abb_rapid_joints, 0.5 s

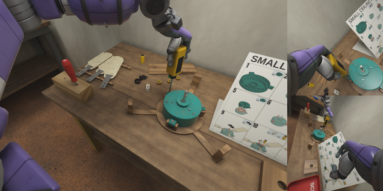R joints 102 75 -43 99 108 -89 -26, 462 -332 322, 0 0 -100, 61 79 0, 16, tips 17 25 106, 17 69 108, 6 44 74, -10 40 66. L joints 133 52 -103 102 82 -55 33, 578 170 219, -2 -2 -100, -93 37 1, 36, tips 15 -20 125, 21 -71 126, 4 -71 125, -12 -67 122. Torso joints 410. Base. Head 32 47. Camera 161 43 490, 58 36 -73, 53 -85 0
T_ROB_R: MoveAbsJ [101.6,74.9,-42.8,98.5,108.1,-88.6,-25.6], vmax, fine, tool0;
T_ROB_R: g_MoveTo 15.8;
T_ROB_R: Set_thumb [16.7,25.3,106.2];
T_ROB_R: Set_index [17.3,68.7,107.9];
T_ROB_R: Set_middle [6.3,43.5,74.0];
T_ROB_R: Set_ring [-9.9,40.5,66.0];
T_ROB_L: MoveAbsJ [133.4,52.3,-103.0,101.6,81.8,-55.0,33.0], vmax, fine, tool0;
T_ROB_L: g_MoveTo 36.3;
T_ROB_L: Set_thumb [14.8,-19.7,124.7];
T_ROB_L: Set_index [21.3,-70.8,125.5];
T_ROB_L: Set_middle [4.1,-71.2,125.4];
T_ROB_L: Set_ring [-11.8,-66.7,121.6];
Set_torso [409.7];
Set_base [0.0,0.0,0.0];
Set_head [32.3,47.0];

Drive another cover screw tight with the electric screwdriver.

T_ROB_R: MoveAbsJ [101.7,74.8,-42.8,98.4,108.1,-88.6,-25.6], vmax, fine, tool0;
T_ROB_R: g_MoveTo 16.1;
T_ROB_R: Set_thumb [16.6,25.3,106.1];
T_ROB_R: Set_index [17.3,68.6,107.9];
T_ROB_R: Set_middle [6.3,43.1,73.6];
T_ROB_R: Set_ring [-9.9,40.5,66.1];
T_ROB_L: MoveAbsJ [121.2,45.1,-88.1,74.4,119.8,-71.3,-49.3], vmax, fine, tool0;
T_ROB_L: g_MoveTo 21.2;
T_ROB_L: Set_thumb [17.0,-49.8,115.6];
T_ROB_L: Set_index [20.3,-53.9,120.5];
T_ROB_L: Set_middle [4.1,-62.3,122.5];
T_ROB_L: Set_ring [-12.0,-64.1,121.2];
Set_base [0.2,0.1,0.0];
